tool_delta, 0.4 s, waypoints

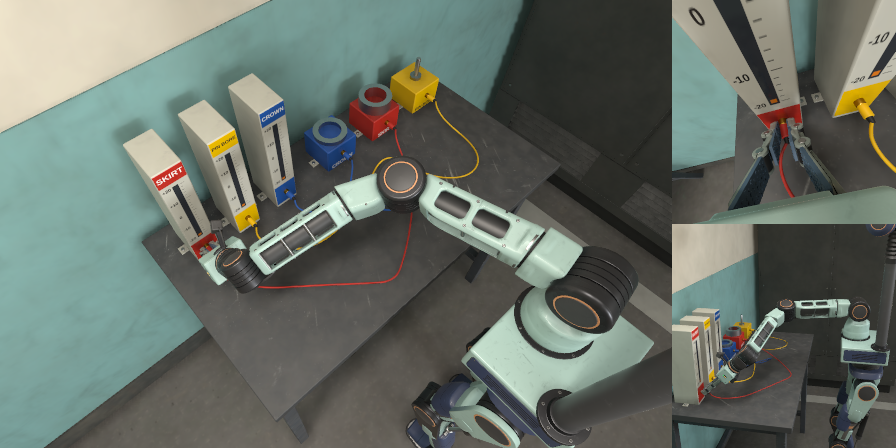R -321 988 536, -48 69 54, 75 0 66, 13. Base. Camera 1054, 0 85 53, 100 1 0

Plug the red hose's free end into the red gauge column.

R498499498500500500526 B500500500
